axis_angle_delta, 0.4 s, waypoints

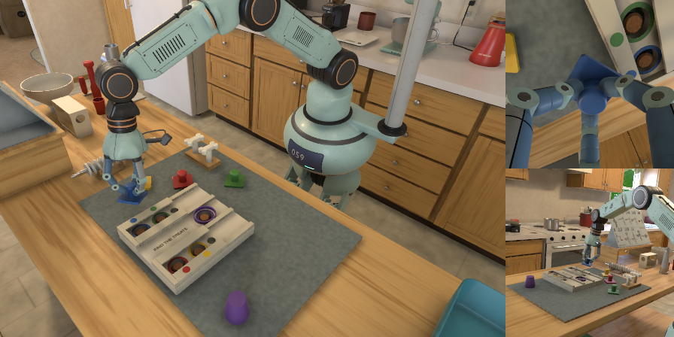R 636 -106 97, 13 10 -99, 83 53 16, 19, tips 0 -16 146, 17 10 146, -15 9 146. Base. Camera 894 508 626, -59 -53 -61, -68 73 3

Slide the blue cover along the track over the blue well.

position: -8.7 6.0 1.4; rotation: 0.14 0.05 -0.99 23.7; gripper: 0.4; thumb: 0.0 0.2 -0.1; index: -0.3 -0.2 -0.2; middle: 0.3 -0.2 -0.1
base: 0.0 0.0 0.0
